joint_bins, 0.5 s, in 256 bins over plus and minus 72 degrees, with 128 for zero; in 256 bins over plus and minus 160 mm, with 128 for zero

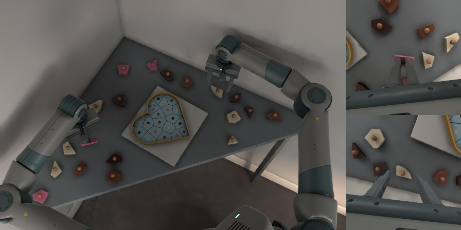R joints 95 22 -96 68 -84 88 -105, 742 -157 60, 0 0 -100, 49 87 0, 73. L joints 88 59 -84 101 90 -94 63, 592 392 60, 0 0 -100, -36 93 0, 13. Torso joints 604. Base. Camera 7 197 1374, 43 -10 -90, -17 -98 2

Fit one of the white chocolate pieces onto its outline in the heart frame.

129 128 127 128 130 128 128 146 133 106 126 119 130 127 157 19 124 128 128 128
